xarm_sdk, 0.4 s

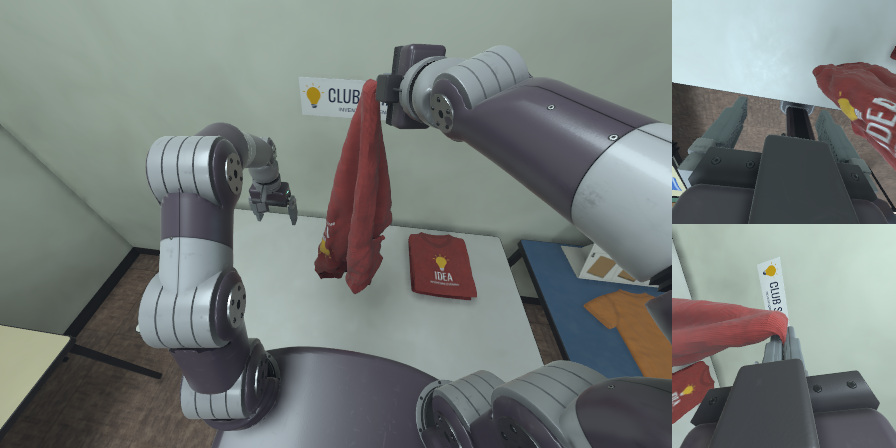R 473 -5 918, 89 34 -31, 32 2 95, 6. L 477 256 536, 0 0 -100, 0 -100 0, 94. Base. Camera 18 12 1089, 64 9 -77, 15 -99 0
right.set_servo_cartesian([473.1, -5.3, 917.8, 108.2, -5.1, 109.3])
right.set_gripper_position(59)
left.set_servo_cartesian([477.0, 256.5, 536.4, 180.0, 0.1, 0.0])
left.set_gripper_position(850)
base.move(0.0, 0.0, 0.0)

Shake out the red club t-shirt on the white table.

right.set_servo_cartesian([473.2, -5.9, 924.9, 108.0, -5.1, 109.3])
right.set_gripper_position(36)
left.set_servo_cartesian([477.0, 256.5, 536.3, 180.0, 0.1, 0.0])
